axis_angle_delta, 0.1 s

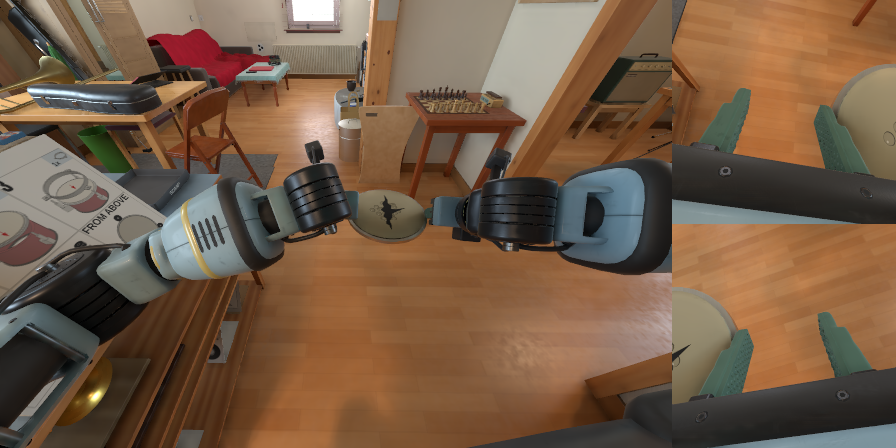R 540 -285 142, 71 -20 -67, -26 -97 1, 60. L 598 -46 141, 73 -13 -68, -19 -98 -2, 59. Base. Head -8 44. Camera 221 -11 455, 72 -9 -69, -13 -99 0

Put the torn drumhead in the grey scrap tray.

right position: 0.1 0.9 0.2; rotation: 0.60 -0.24 0.77 1.8; gripper: 6.2
left position: -0.5 -1.0 0.1; rotation: -0.62 0.09 -0.78 1.9; gripper: 6.2
base: 0.0 0.0 0.0
